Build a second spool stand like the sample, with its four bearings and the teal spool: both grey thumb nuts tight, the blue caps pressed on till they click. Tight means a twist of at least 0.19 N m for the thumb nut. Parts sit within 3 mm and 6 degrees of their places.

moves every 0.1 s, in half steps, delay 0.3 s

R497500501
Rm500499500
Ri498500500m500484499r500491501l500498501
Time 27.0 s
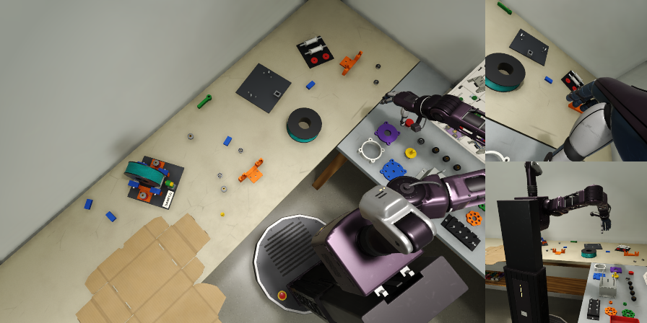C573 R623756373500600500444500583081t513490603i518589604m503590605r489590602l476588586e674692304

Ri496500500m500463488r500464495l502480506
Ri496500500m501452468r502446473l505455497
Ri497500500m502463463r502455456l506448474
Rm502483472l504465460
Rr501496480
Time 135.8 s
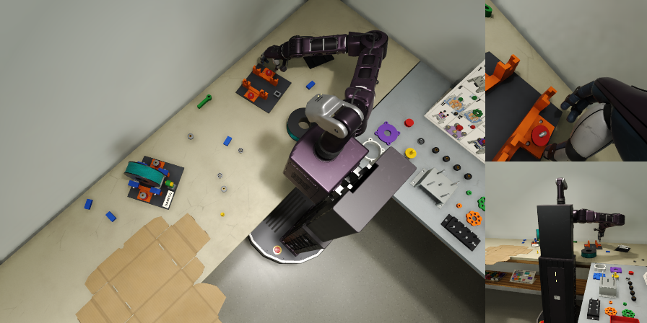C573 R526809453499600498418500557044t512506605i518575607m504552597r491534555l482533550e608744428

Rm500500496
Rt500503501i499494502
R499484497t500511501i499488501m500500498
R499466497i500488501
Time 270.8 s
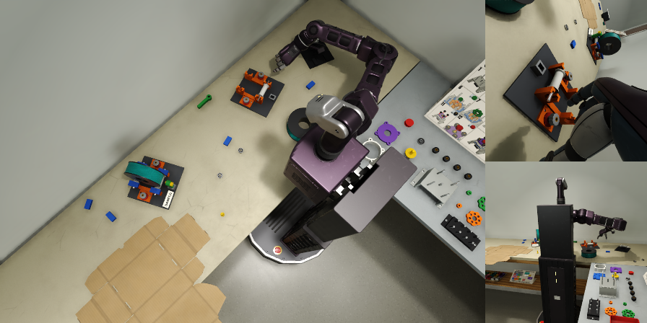C573 R539802453465590527437499422051t512496605i513583605m505536562r492534555l482533550e618751422

R569502574503524499500
R569502574501524498500
R567502573501524498500
R565502569501522498500
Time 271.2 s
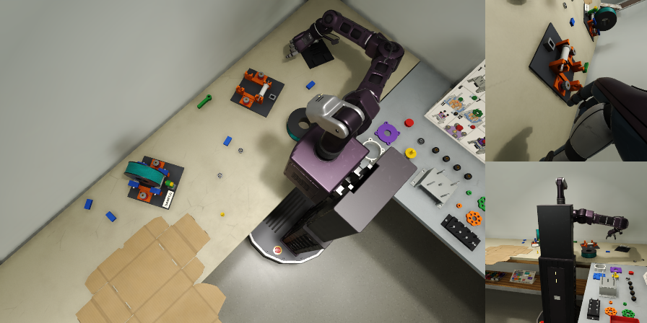C573 R554803469471590533424499435051t512496605i513583605m505536562r492534555l482533550e621748421

R559502563501522498500
R550502555501520498500
R541502546501516498500
R531500537501512498500
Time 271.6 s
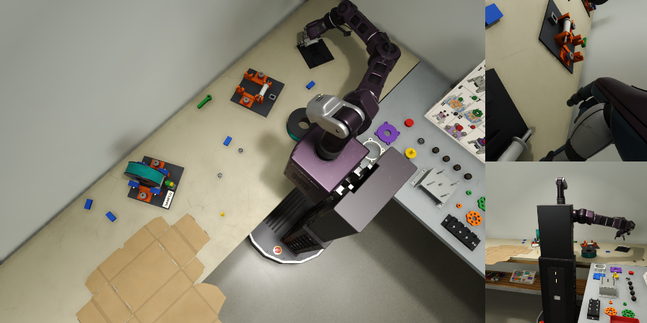C573 R568804485477590537415499448051t512496605i513583605m505536562r492534555l482533550e618750422

R517500521
hold
hold
hold
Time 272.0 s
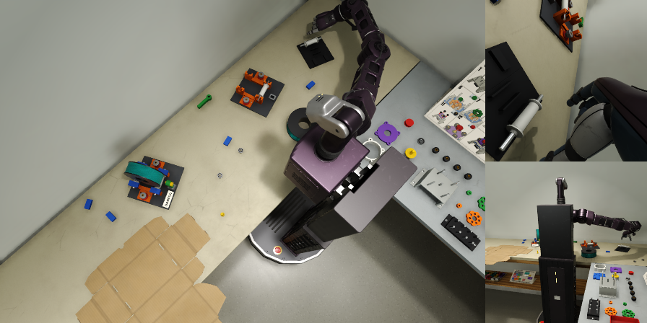C573 R578804496481590540409500458051t512496605i513583605m505536562r492534555l482533550e610752425

R498498496500502500500
hold
hold
hold
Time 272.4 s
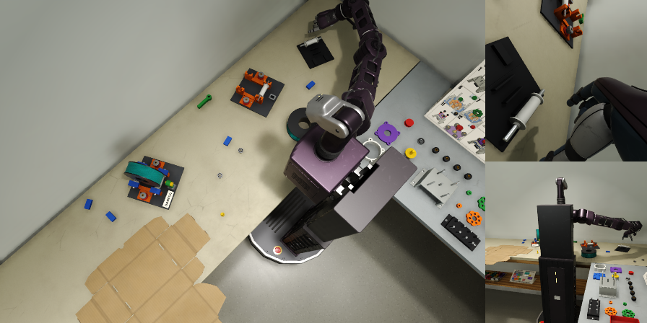C573 R579804497482590540409500459051t512496605i513583605m505536562r492534555l482533550e608752426

hold
hold
R499496494
hold
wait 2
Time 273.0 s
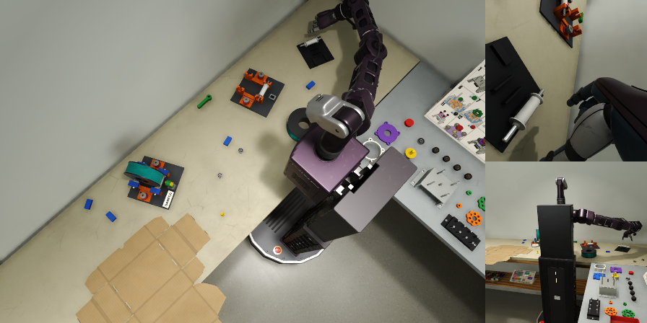C573 R579804497482590540409500460051t512496605i513583605m505536562r492534555l482533550e608752426

R488522485500498500500
R479544474
R475554472
R481552478
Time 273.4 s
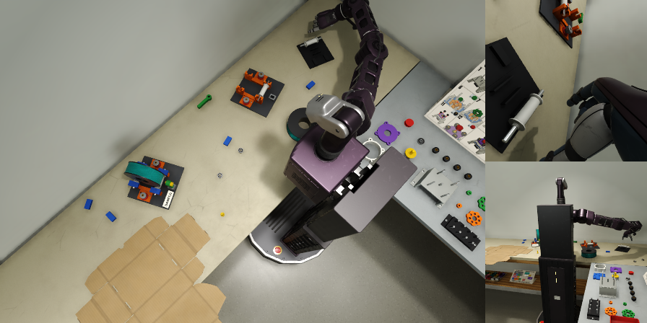C573 R579804496482590540409500460051t512496605i513583605m505536562r492534555l482533550e609752426

R488548485500498500500
R496538492
R498522496
hold
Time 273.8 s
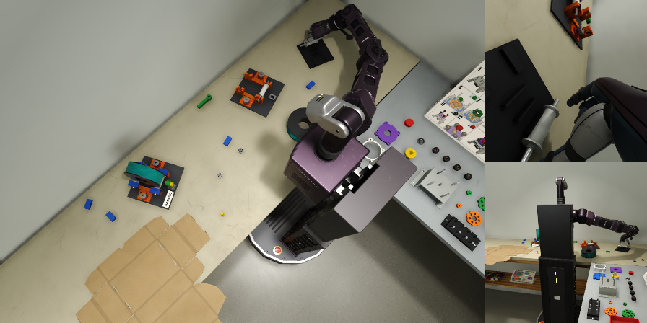C573 R575816492482590540409500459051t512496605i513583605m505536562r492534555l482533550e611757423

hold
hold
hold
hold
hold
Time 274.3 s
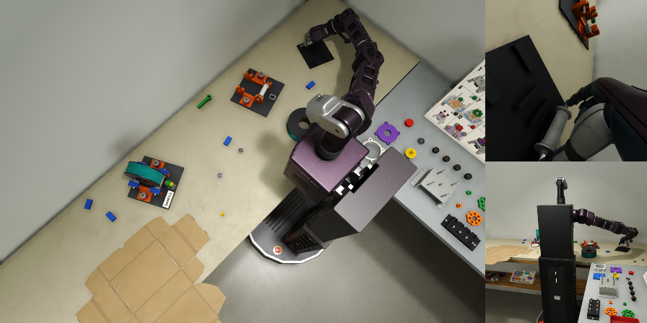C573 R574820491482590540409500458051t512496605i513583605m505536562r492534555l482533550e608760423

R500496500
hold
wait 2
Rt500505500i500495500
hold
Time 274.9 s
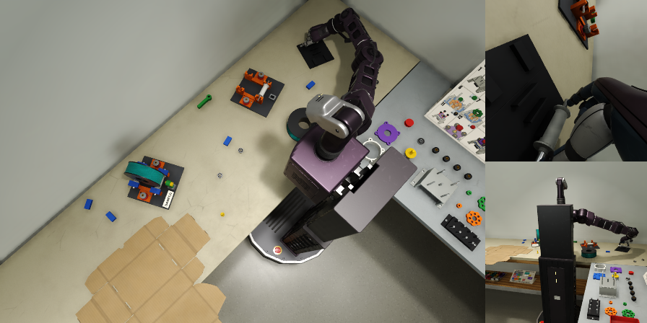C573 R574819492482590540409500458047t513498605i513580606m505536562r492534555l482533550e608760424

hold
Rt500504500i500496500
Rt500504500i500495500
Rt500504500
Rt500504500i500496500
Rt500503500i500495500
Rt500503500
Rt500502500i500497500
Rt501509500i501491500m500500498r500500499l500500498
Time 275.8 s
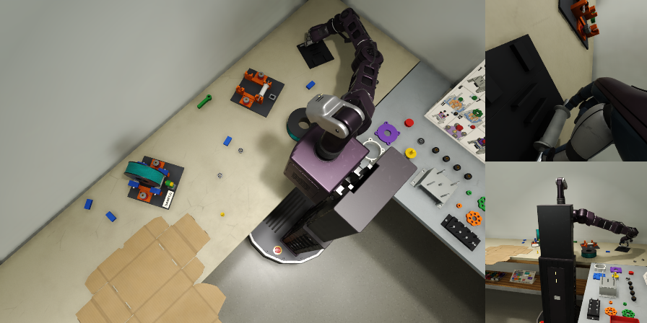C573 R574819492482590540409500458038t513505605i513573605m505536562r492534555l482533550e608760424

Rt501517499i501484499m500500497r500500498l501500498
Rt501518498i501482498
Rt501519498i501481498m500500497r500500498l501501498
Rm500500497r500500498l501500498
Rr500500498
Rm500500497r500500498l500500498
R498494496
R496470495m500500498r500500498l500500498e521478497
R491444489500498500500
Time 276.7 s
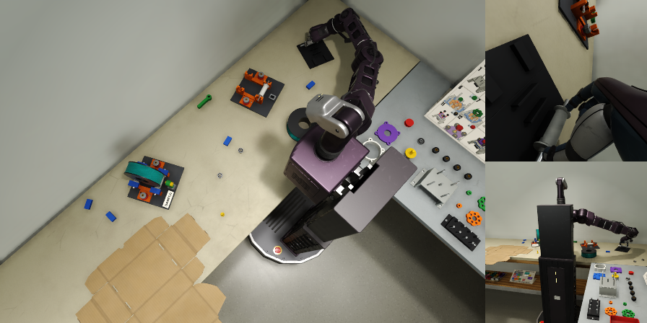C573 R574819492482590540409500458034t513507605i513571605m505537557r492534552l483533547e608760424

R467440471500492500500m500501498r500500498l500501498
R438456449500484500500
R418474439500478500500
R413488436499476502500r500501499l500501499
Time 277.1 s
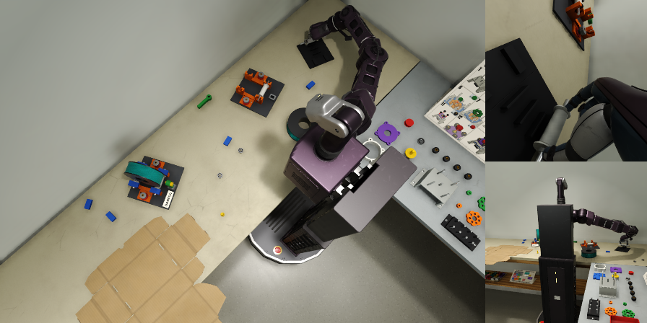C573 R574814491482590540409500458034t513507605i513571605m505537555r492534550l482533545e612756423

R411496434499476502500
R411498434499478502500
R412498437501478503500e480510508
R413498436502476501500t500518498r499501499
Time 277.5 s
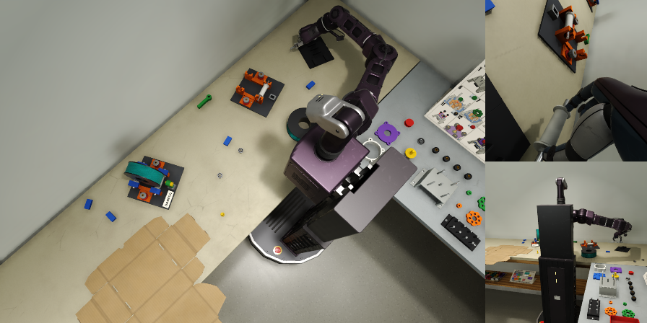C573 R561808482478590538415501448035t513507605i513571605m505538553r492534548l482534543e617753422

R413496436500476500500
R411498434499476502500
R411498434499478502500
R413496436500478500500
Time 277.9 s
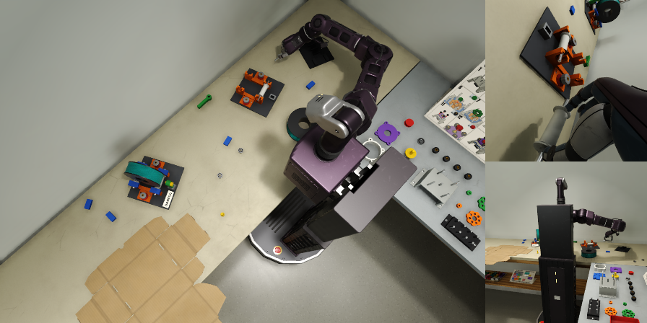C573 R540808467470590533426500433035t513507605i513571605m505538553r492535548l482535543e613755423

R413496436500478500500
R418498439500478500500
R424498445499480502500e444514509
R434498452499482502500
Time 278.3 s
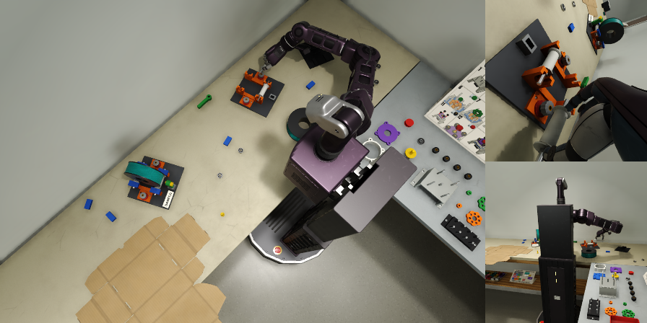C573 R524808455466590528436500423035t512507605i513571605m505538553r491536547l482535543e604760425

R444496458502486501500
R457496464502488501500
R474496478
hold
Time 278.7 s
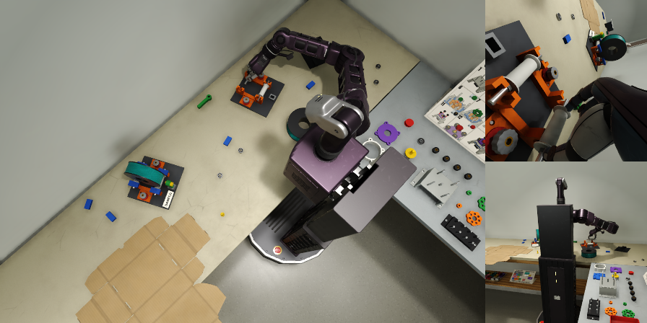C573 R506807442461590522450499413035t512507605i513571605m505538553r491536547l482535543e592764427

hold
hold
hold
R499500497
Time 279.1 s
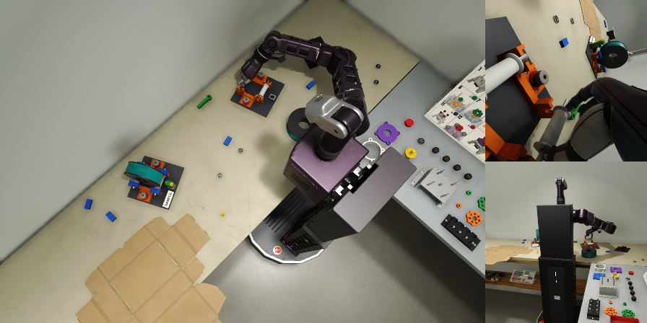C573 R500807437460589520455500411035t512507605i513571605m505538553r491536547l482535543e587765427

R501504498
R501508498500498500500
R501510498
R498510499
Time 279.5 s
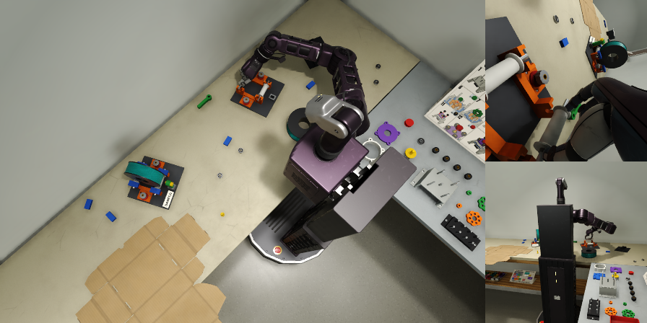C573 R500807437460589520455500411035t512507605i513571605m505538553r491536547l482535543e587765427

R498510499
R499510497
R499510497
R499510497500500500500
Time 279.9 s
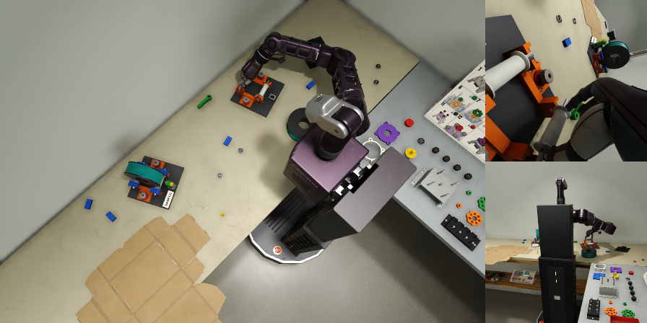C573 R500809438460589520455500411035t512507605i513571605m505538553r491536547l482535543e586766426

R499510497
R501508498
R501504498
hold
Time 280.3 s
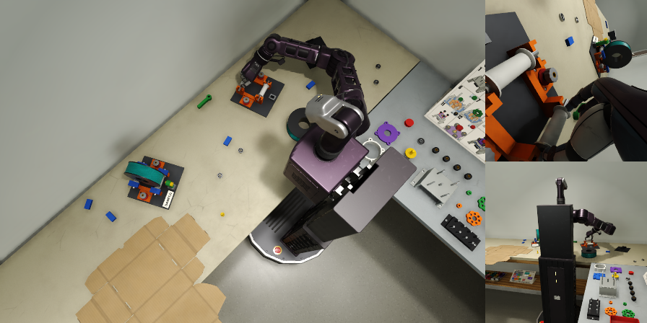C573 R500812438460589519455499411035t512507605i513571605m505538553r491536547l482535543e586767426

hold
R499500497
hold
R499502497
hold
R499498497
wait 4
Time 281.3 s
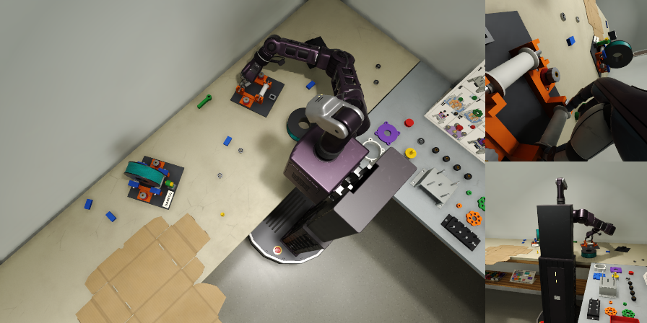C573 R500813438460589519455499411035t512507605i512571605m505538553r491536547l482535543e586768426

hold
Ri502482498
Rt501508500i501491500
Rt500499500i500501500
Rt500498500i500502500
Rt500496500i500504500
Rt500494500i500506500m500499503r500500501l500500501
Ri500507500m500500505r500499503l500499503
